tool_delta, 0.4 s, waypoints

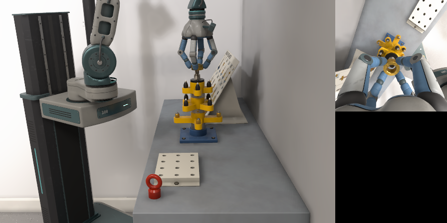R 101 199 1248, -1 100 0, -95 -1 32, 38, tips 0 -28 157, 30 0 157, 0 29 157, -27 0 157. Base. Camera 482, -1 29 96, 100 4 0

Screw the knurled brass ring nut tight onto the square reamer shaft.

R500501520500500500485t500513494i478501490m501477489r520501491 B500500500
